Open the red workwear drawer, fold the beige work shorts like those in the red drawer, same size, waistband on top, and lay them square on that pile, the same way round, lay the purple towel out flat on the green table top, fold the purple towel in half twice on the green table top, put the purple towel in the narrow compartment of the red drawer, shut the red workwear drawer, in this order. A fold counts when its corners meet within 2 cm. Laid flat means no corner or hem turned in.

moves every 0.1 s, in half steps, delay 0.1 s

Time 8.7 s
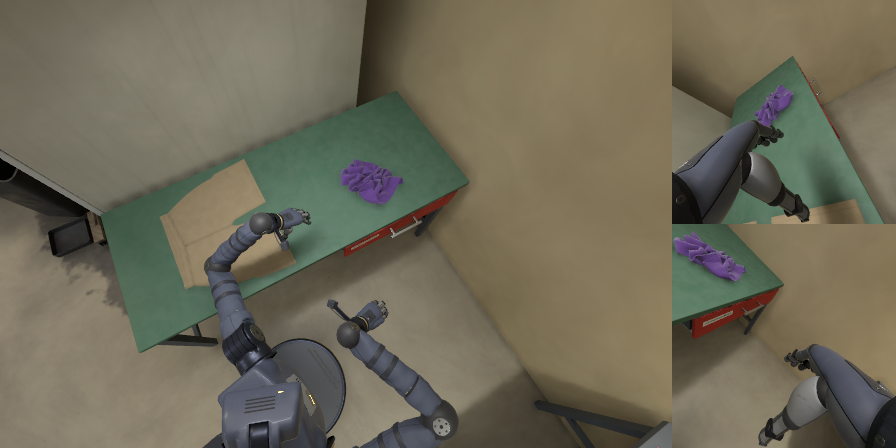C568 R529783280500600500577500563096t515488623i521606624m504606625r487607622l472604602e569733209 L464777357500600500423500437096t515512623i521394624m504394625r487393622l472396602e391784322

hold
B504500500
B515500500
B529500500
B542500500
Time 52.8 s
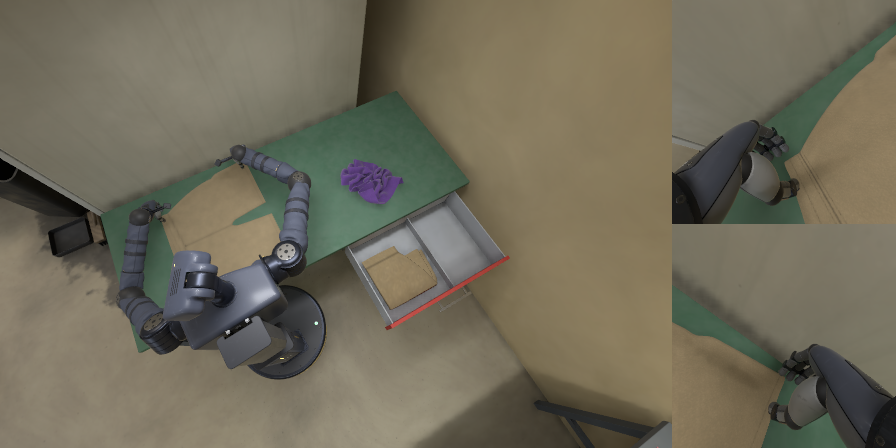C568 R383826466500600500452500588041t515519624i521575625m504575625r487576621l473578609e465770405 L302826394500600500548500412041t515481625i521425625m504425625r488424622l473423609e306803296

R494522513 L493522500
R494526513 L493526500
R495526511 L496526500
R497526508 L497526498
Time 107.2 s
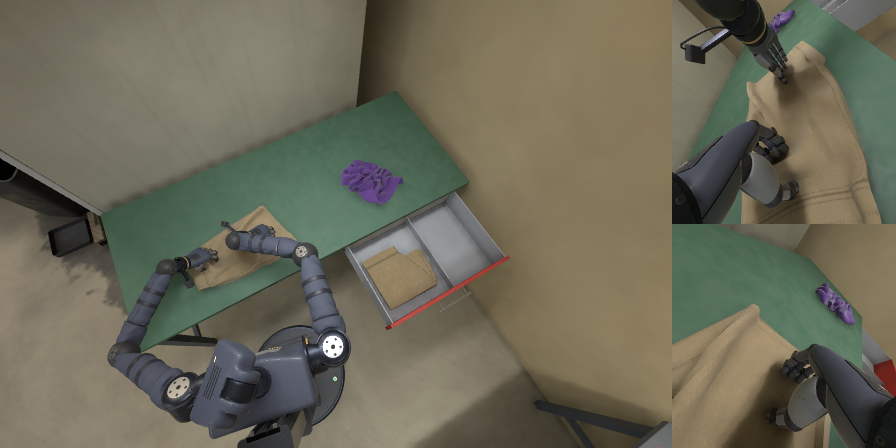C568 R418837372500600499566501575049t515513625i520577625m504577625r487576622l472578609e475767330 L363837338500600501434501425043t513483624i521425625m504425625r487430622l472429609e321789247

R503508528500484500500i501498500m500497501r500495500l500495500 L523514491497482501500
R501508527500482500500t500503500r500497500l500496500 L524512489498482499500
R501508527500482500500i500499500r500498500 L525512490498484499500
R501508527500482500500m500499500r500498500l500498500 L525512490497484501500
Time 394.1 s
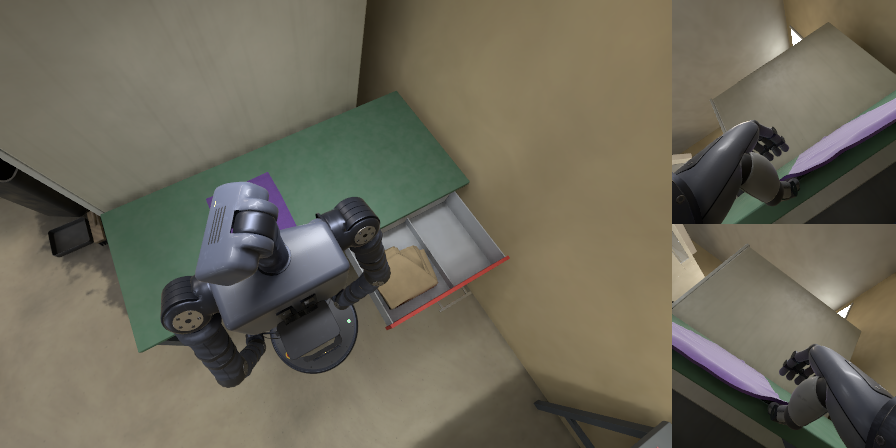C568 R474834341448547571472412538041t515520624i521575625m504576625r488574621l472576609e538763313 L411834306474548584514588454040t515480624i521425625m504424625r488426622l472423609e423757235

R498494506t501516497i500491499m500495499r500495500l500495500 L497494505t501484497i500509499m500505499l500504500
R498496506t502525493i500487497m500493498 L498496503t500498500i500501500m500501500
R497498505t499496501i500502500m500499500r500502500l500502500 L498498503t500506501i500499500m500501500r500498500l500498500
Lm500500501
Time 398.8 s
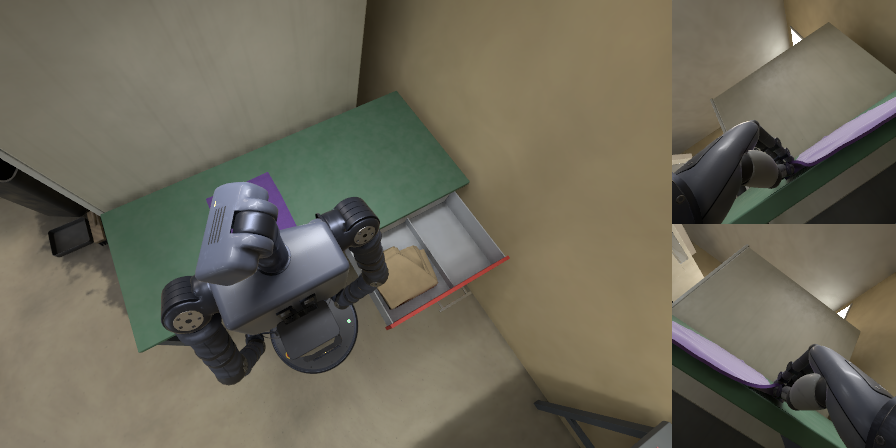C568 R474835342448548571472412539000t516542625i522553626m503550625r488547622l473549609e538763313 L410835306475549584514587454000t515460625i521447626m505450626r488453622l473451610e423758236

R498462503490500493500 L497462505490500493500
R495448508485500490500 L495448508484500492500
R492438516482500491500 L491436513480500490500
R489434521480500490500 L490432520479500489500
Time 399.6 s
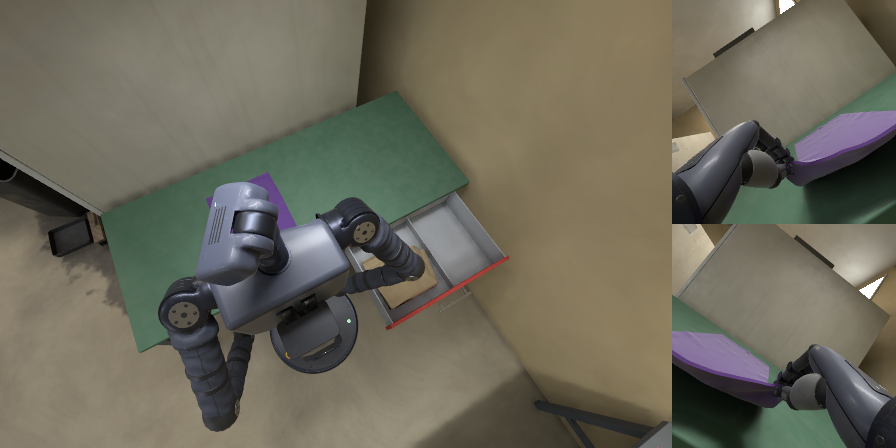C568 R470812349458572555460431560000t517543625i522553626m503550625r488547622l473549609e566748314 L406812314483573567526568432000t515460625i521447626m505449627r488453622l473451610e425737211

R477450542484500492500 L476450541484500492500
R475454546485500493500 L475456546485500490500
R473458549485500493500 L473458549485500490500
R472462554485502493500 L471462553485500493500i497527486
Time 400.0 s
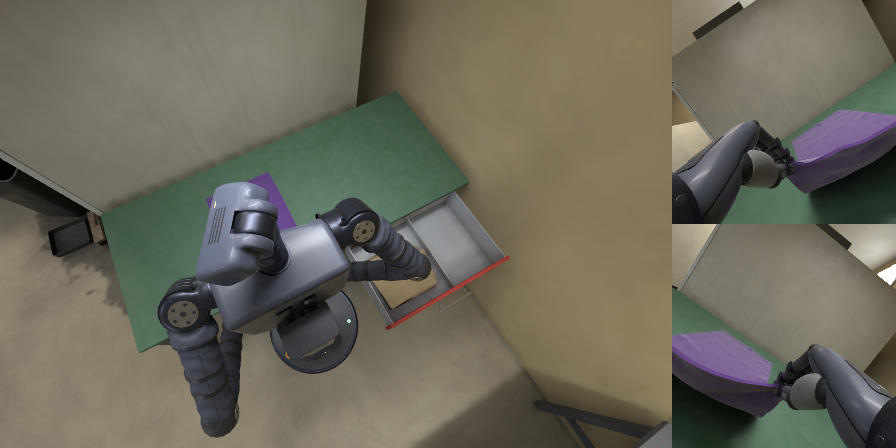C568 R465803358462581545456441568000t517543625i522553626m503550625r488547622l473549609e568746314 L401802323489581558531558424000t515459625i521447626m505449627r488453622l473451610e427736211

R471464555484502492500t505542473 L471466553485500493500
R470468554484500492500e483520530 L470470554484500492500
R470472554484500492500e481524552 L469472556482500491500
R469476559482500491500 L467474558482500491500
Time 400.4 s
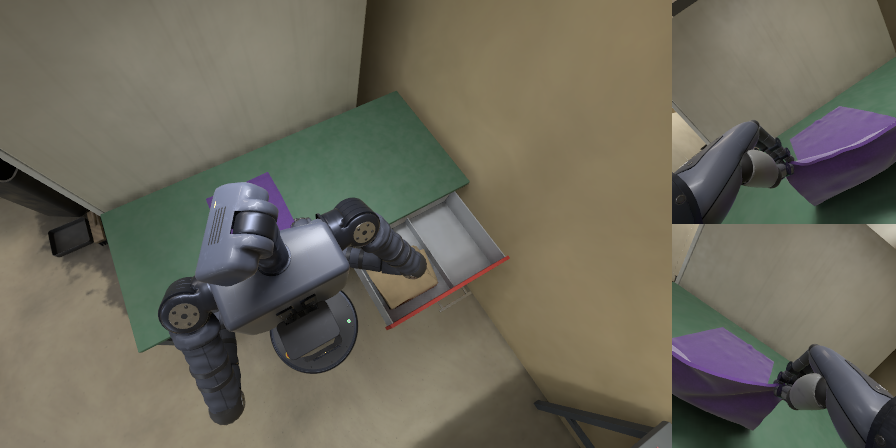C568 R459796370468588536453452574000t517543624i522554626m503550625r488547622l473549609e564750319 L395796334494588548534547418000t515459625i521447626m505449627r488453622l473451610e428745218

R469478559482500491500 L469476559483500489500
R467480558482500491500 L467478558484500492500e460554562
R469482556482500491500 L467482558484500492500e430550560
R466482556485500490500 L465484558484500492500e412544562
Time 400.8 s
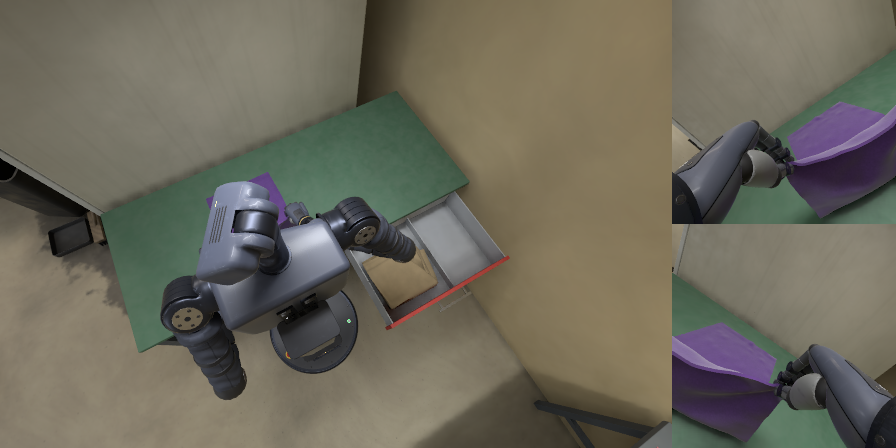C568 R453792382474593524450466580000t517544624i522554627m503550625r488547622l473549609e557755335 L388792346500593536536534413000t515459625i522447626m505449627r488453622l473451610e420756232

R466484556485500490500 L465486558482500491500e417538573
R466488559482500491500 L466488559482500491500e432534582
R468490560482500491500 L468490560485500490500
R470494561484500492500i496472486 L468494560485500490500
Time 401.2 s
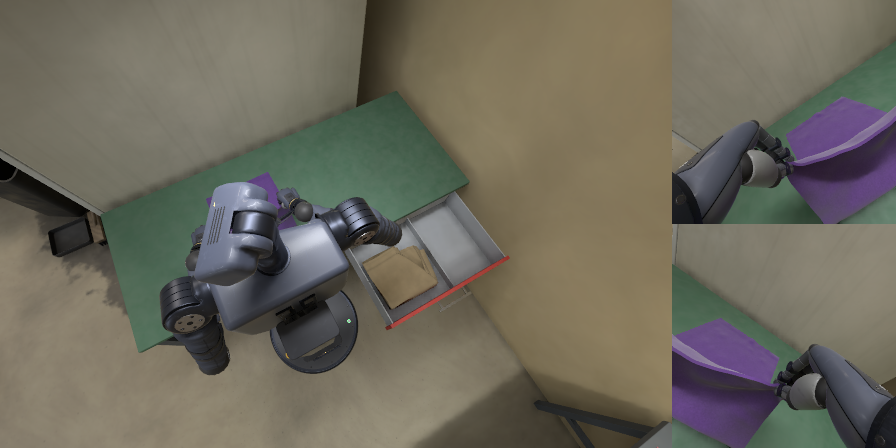C568 R445789394480597512448479583000t517544624i522554627m503550625r488547622l473549609e547758351 L381789359506597525538521410000t514458624i522446626m505449627r488453622l473451610e405763249

R470498561485500493500 L466498559484500492500
R466504559485500493500 L466502559485500493500
R466508559487500494500e451492554 L466508559488500492500
R467512558487500494500 L467514558488500492500
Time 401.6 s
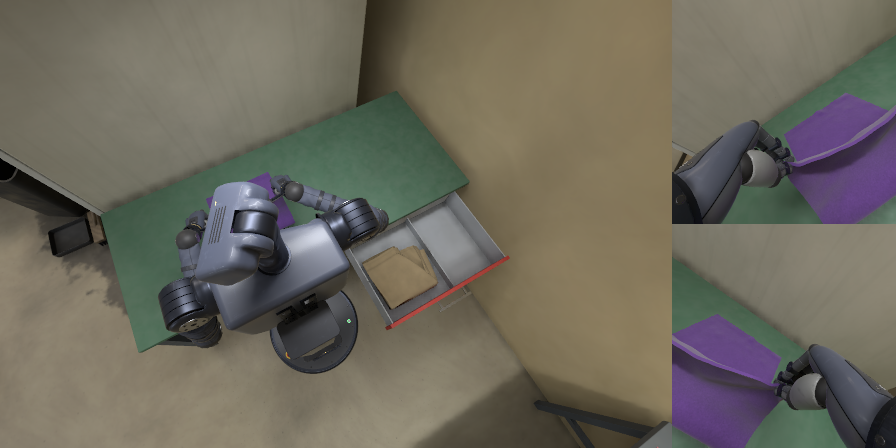C568 R439790407486599502447491584000t517544624i522554627m503550625r488547622l473549609e536757362 L374790371512598514539508408000t514457624i522447626m505449627r488453622l473451610e396766267

R470518557490500493500 L469518556489500495500
R470522557490500493500 L469522556489500495500
R470526554489500495500 L470526554490500493500
R471528553489500495500 L471528553490500493500
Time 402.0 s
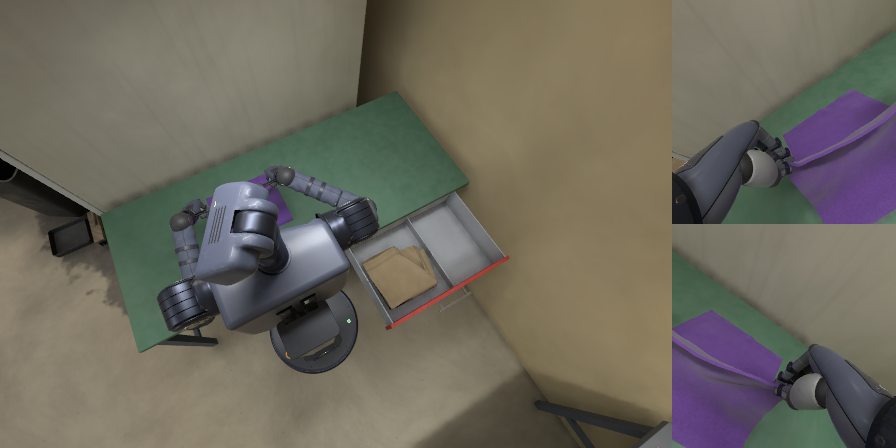C568 R432795418490599493447501585000t517544624i522554627m503550625r488547622l473549609e525755371 L368795383517598506539498408000t513457624i522447626m505449627r488453622l473451610e390764283

R472530551490502493500 L472530551489500495500
R477526542492502495500 L476526544491500496500e473480552
R482522531493500496500 L481522533495500497500e468480534
R489516521 L487516520497500498500t508459474e475486520
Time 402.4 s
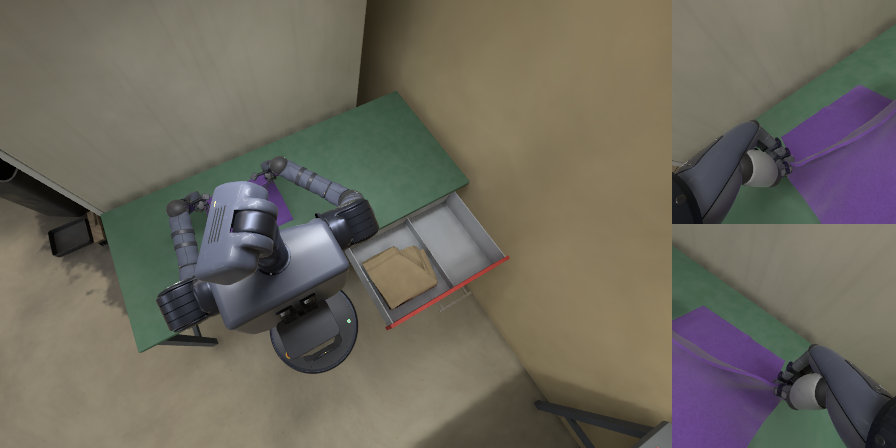C568 R427801428494599486447509584000t517544624i522555627m503549625r488547622l473549609e515752376 L363801392521598499539491408000t513457624i522447626m505449627r488453622l473451610e384760294

R492508512498500499500 L493508510
L496502502
R502500501 L500500500
hold
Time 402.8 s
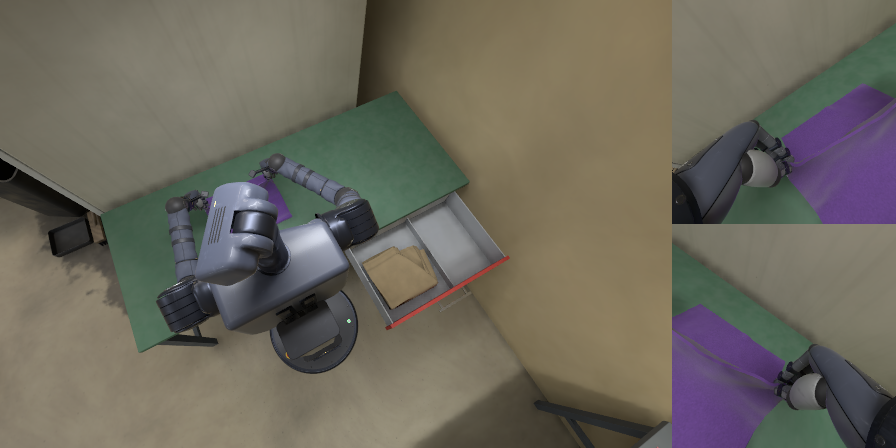C568 R426802429495599485447510584000t517544624i522555627m503549625r488547622l473549609e513752377 L362802394521598498539490408000t513456624i522447626m505449627r488453622l473451610e382759296

hold
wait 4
R500498500 L500498500
Re502504504 Le498506503
Re504512505 Le496514502
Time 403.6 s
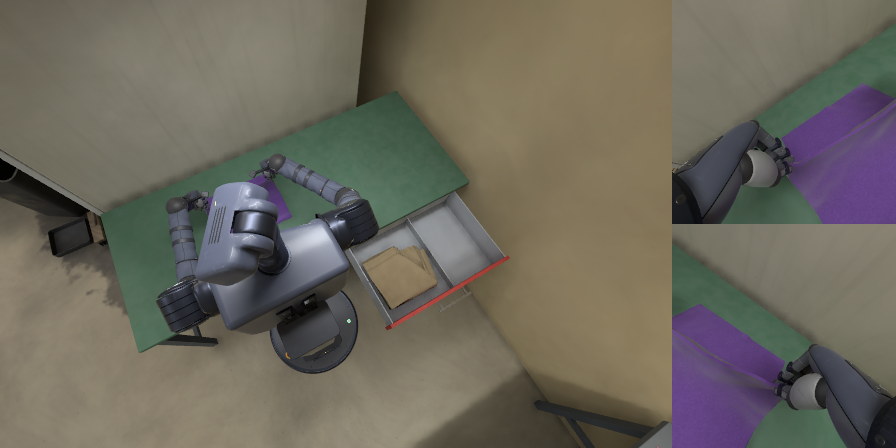C568 R427802429495599485447510584000t517544624i522555627m503549625r488547622l473549609e513752377 L362802394521598498539490408000t513456624i522447626m505449627r488453622l473451610e382759296

Re504518505 Le496520502
Re503520507 Le495522504
Re503524507 Le492526505
Re502528508 L500498500498500499500e492530505
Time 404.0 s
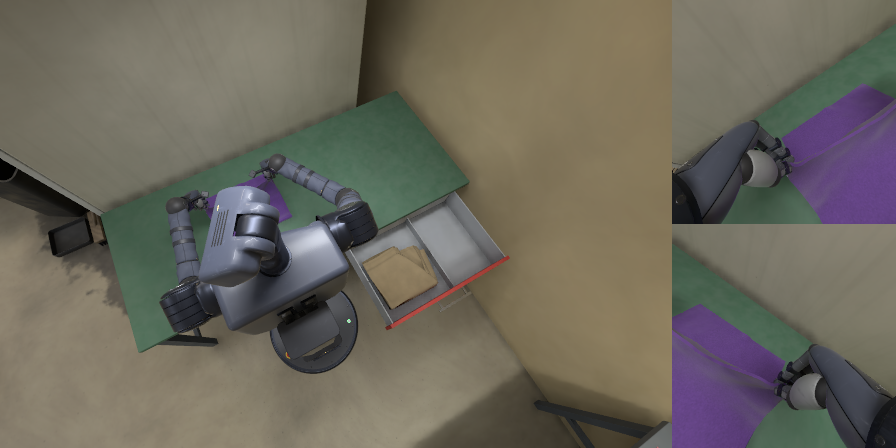C568 R426802429495599485447510584000t517544624i522555627m503549625r488547622l473549609e514757378 L362802394521598498539490408000t513456624i522447626m505449627r488453622l473451610e381764296

R500498500e502530511 Le491532506
Re502532511 Le491534506
Re501534510 Le491536506
Re500534512 Le493536507
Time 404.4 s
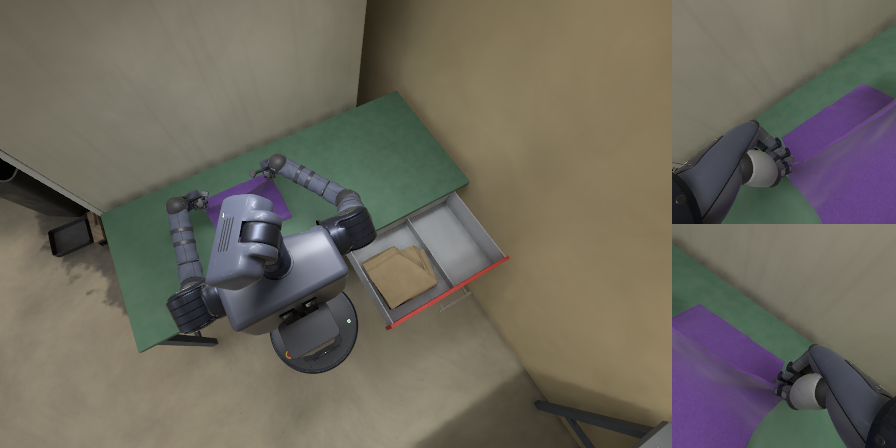C568 R426802429495599485447510584000t517544624i522555627m503549625r488547622l473549609e514764381 L362802394521598498539489409000t513456624i522447626m505449627r488453622l473451610e380772297

Re500532512 Le492536509
Re499532513 Le492534509
Re497532512 Le491534511
Re497532512 Le491534511
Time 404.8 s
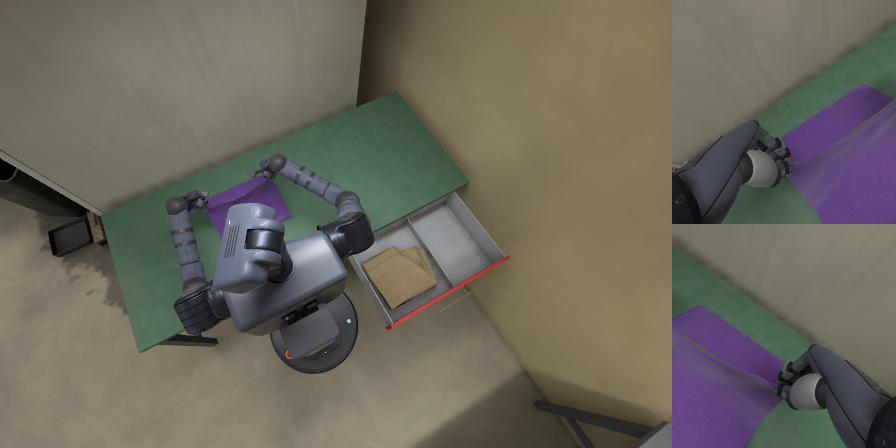C568 R426802429495599485447510584000t517544624i522555627m503549625r488547622l473549609e514771383 L362802394521598498539489409000t513456624i522447626m505449627r488453622l473451610e378779299

Re497528512 Le491530511
Re496524509 L500500500e492526509
R500500500e497522508 Le493522507
Re496520507 Le496520507
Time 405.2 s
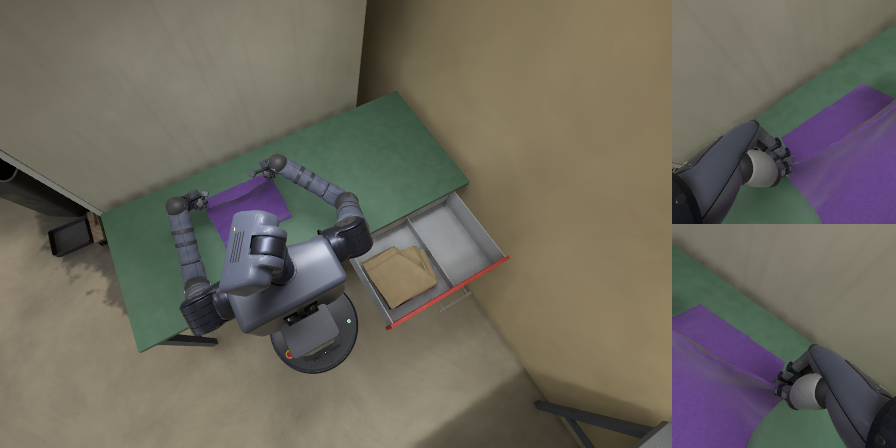C568 R427802429495599485447510584000t517544624i522555627m503550625r488547622l473549609e513776385 L362802394521598498539489409000t513456624i522447626m505449627r488453622l473451610e376785301

Re497516505 Le496516507
L500500500
Re501506503 Le499506502
hold
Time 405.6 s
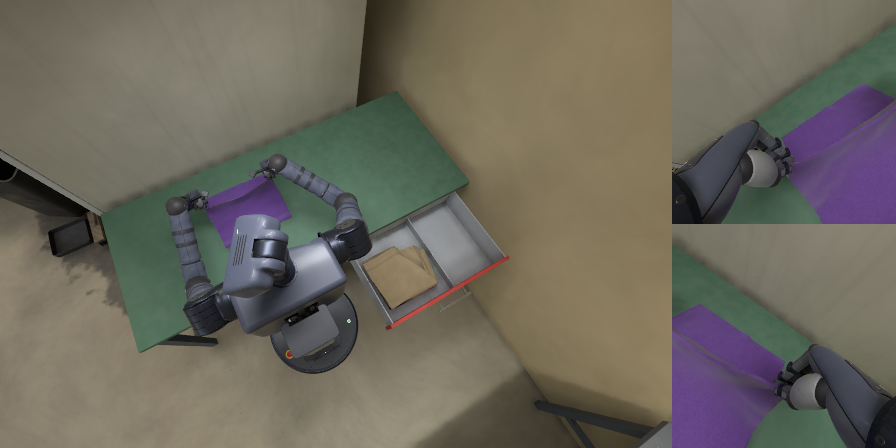C568 R426802429495599485447510584000t517544624i522555627m503550625r488547622l473549609e512778386 L362802394521598497539489409000t513456624i522447626m505449627r488453622l473451610e376787303

hold
hold
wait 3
R499502502 L499502502
R497506505 L497506505
